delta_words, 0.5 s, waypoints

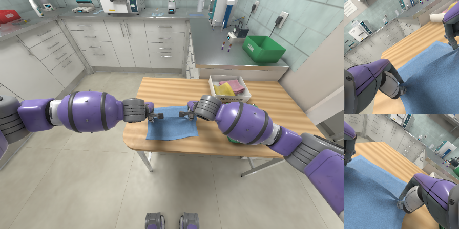R 91 471 353, -3 100 1, -2 -1 100, 0, tips 15 38 123, 16 57 124, 7 45 63, -10 43 55. L -101 472 344, 3 100 1, 2 1 -100, 0, tips 15 -39 123, 16 -57 124, 7 -45 63, -10 -43 55. Base. Head 0 52. Camera 1311, 0 78 62, 100 0 0

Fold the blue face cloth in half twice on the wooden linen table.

R right 2 up 40 near 23 tipaway 1 cw 1t501514495i502488495m500500501r500500500 L right 1 up 40 near 20 tipaway 1 cw 1t501489496i502510497m500500500r500500500
